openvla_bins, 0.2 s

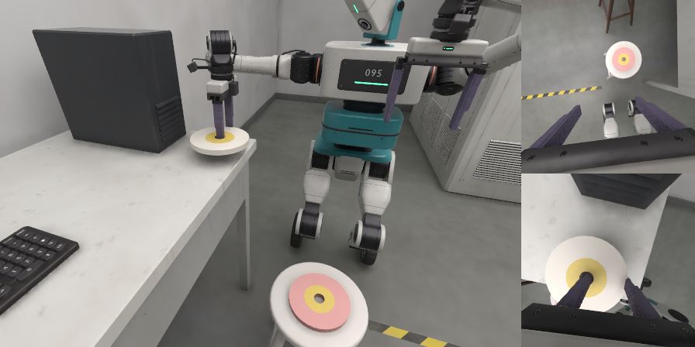R -114 -135 852, -1 85 52, 23 -50 83, 73. L 366 -124 607, -1 85 52, -96 -16 24, 128. Camera 1191, 1 -85 -52

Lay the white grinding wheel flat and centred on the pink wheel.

150 138 111 129 124 125 126 128 128 128 128 128 128 255
